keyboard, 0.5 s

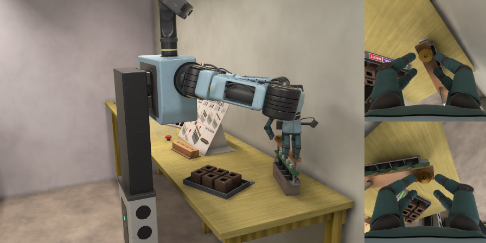R 384 442 1234, 0 100 0, -15 0 -99, 36, tips 18 -26 131, 19 26 131, -19 26 131, -19 -26 131. L 397 442 1455, 0 100 0, 92 0 -40, 35, tips 19 26 131, 19 -26 131, -19 -25 131, -19 26 131. Base. Camera 622, -1 24 97, 100 4 0

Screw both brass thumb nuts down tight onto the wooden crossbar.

R> d1 f2 w1 x1
